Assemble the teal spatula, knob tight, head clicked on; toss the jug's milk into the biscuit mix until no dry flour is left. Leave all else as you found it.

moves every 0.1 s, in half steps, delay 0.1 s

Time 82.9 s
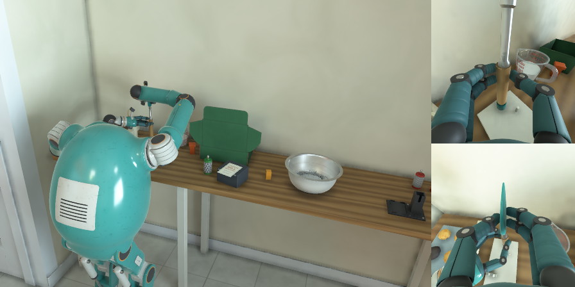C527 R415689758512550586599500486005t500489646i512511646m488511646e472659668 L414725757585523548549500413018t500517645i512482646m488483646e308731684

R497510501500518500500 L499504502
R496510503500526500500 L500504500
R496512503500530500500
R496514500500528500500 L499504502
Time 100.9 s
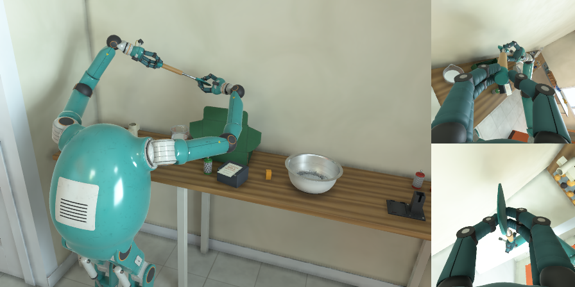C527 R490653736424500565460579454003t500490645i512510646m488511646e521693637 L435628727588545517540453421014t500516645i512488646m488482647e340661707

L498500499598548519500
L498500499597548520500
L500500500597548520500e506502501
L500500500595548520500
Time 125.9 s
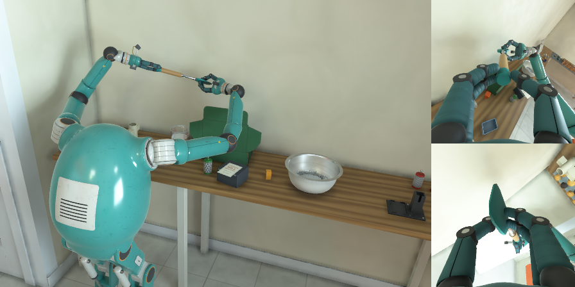C527 R490653736424500565460579454004t500488646i512508645m488511645e521693637 L433634724592533522533468411020t500522645i512486647m488482647e333673709

Li500505500
Li500505500
Li500505500
Lt500494498i500505498m500506498
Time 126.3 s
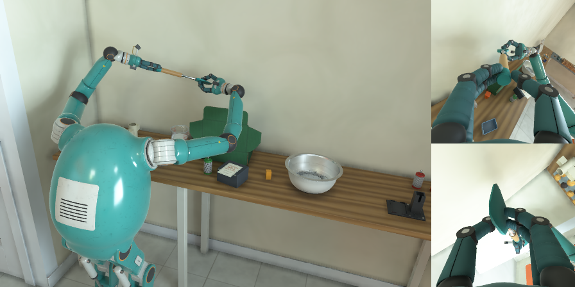C527 R490653736424500565460579454004t500488646i512508645m488511645e521693637 L433634724592533522533468411018t500522645i512492647m488482647e333673709

Lt500482494i500512494m500514495
Lm500514495
Lt500482493i500511494m500516494
L500498500502502501500t500480491i500512494m500519492
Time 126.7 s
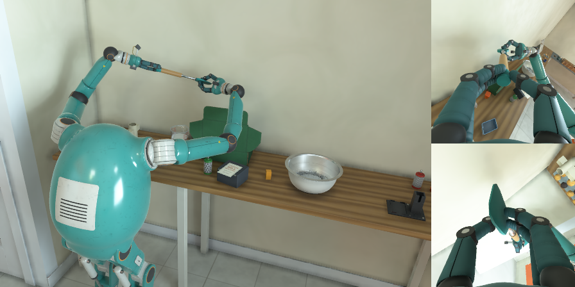C527 R490653736424500565460579454004t500488646i512508645m488511645e521693637 L433634724592533522533468411011t500518644i512497645m488484646e333673709

L499494502504502502500t500479490i500513493m500521491
Rt500533478i500484492m500469482 L501488503510506507500t500477489i500513493m500523490
L505484504516510512500t500476488i500509496m500526489
L506480505526514515500t500473485i500507497m500529487
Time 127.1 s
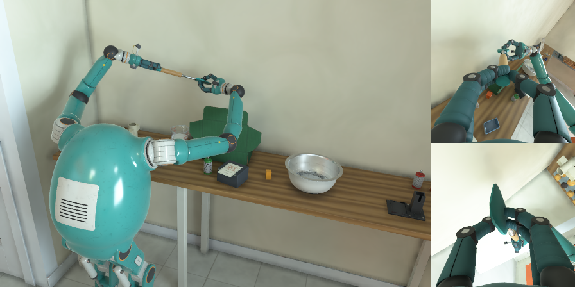C527 R490653736424500565460579454003t500489646i512508645m488511645e521693637 L433633725591534521532472410006t500517644i512504641m488483646e334671709

L506482505539518517500t500470482i500508496m500532484
L503486504554524517500
L499492502566530519500m500534483
Rt500531480i500482492m500465479 L500496500570532516500i500505498
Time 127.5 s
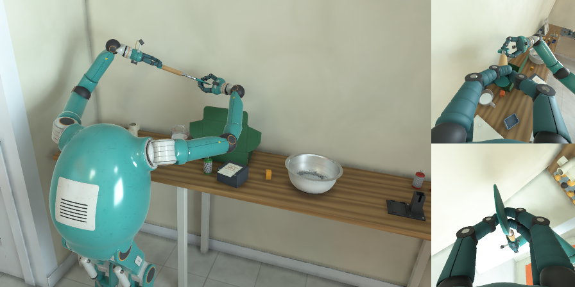C527 R490653736424500565460580454004t500491645i512509646m488514647e521693637 L435630726589541520518508402004t500515644i512506641m488482647e337664708

L498498499565530514500
Rt500528483i500481491m500461477 L498500499540520508500
Lt500474485i500512491
L498498499503502499500
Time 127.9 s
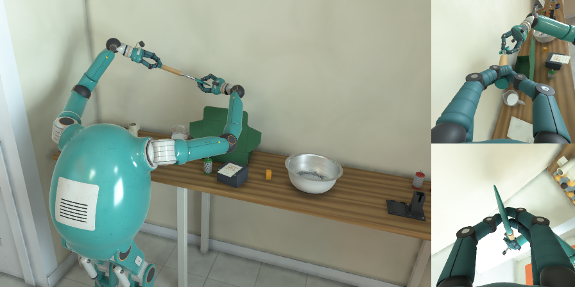C527 R490653736424500565461580454004t500492644i512510646m488515647e521693637 L435629726589541520500544410001t500513643i512506641m488482647e337664708

hold
hold
L496500498466486492500
L496500498435472486500
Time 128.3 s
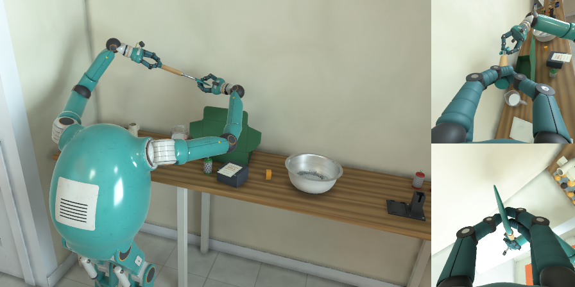C527 R490653736424500565461580454004t500491644i512510646m488515647e521693637 L435629726589541520499545411000t500513643i512508639m488482647e337664708

L498500499444476488500
L498498499469488491500t500480490i500508495m500527487
Rt500531480m500467479 L498498499487496496500t500493497i500503498m500510497
Lt500501500i500499500m500499500
